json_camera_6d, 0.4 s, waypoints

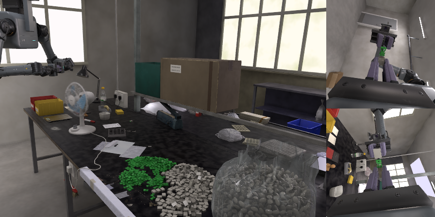R -852 -326 2097, 14 -24 96, -1 -97 -24, 13. L -905 -333 2120, -14 24 -96, 2 -97 -24, 16. Base. Camera 697, 3 -97 -24
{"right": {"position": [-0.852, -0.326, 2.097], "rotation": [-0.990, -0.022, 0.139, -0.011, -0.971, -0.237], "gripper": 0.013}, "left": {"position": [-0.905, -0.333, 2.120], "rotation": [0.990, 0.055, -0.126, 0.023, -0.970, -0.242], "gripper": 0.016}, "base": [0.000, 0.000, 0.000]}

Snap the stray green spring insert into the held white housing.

{"right": {"position": [-0.855, -0.326, 2.097], "rotation": [-0.990, -0.022, 0.138, -0.011, -0.971, -0.237], "gripper": 0.000}, "left": {"position": [-0.905, -0.333, 2.120], "rotation": [0.991, 0.055, -0.126, 0.023, -0.970, -0.242], "gripper": 0.000}, "base": [0.000, 0.000, 0.000]}
